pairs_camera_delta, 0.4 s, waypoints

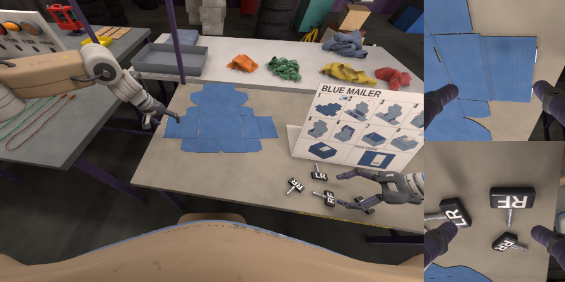R 442 164 481, -42 34 84, -43 74 -51, 74, tips 0 -46 146, 0 45 146. L -192 -84 615, 21 30 93, -98 6 20, 76, tips 0 48 146, 0 -45 147. Base. Head 0 55. Camera 553, 0 -57 -82

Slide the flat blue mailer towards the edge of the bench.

R: position x=-70 y=-81 z=+31 rotation rx=+0.1 ry=+9.5 rz=+15.1 grip=+1 thumb thumb_x=+0 thumb_y=-1 thumb_z=+0 index index_x=+0 index_y=+1 index_z=+0 | L: position x=+22 y=-24 z=+33 rotation rx=+5.6 ry=-0.2 rz=+0.0 grip=+1 thumb thumb_x=+0 thumb_y=-1 thumb_z=+0 index index_x=+0 index_y=-2 index_z=+0 | base forward=+0 left=+0 turn_left=+0.0
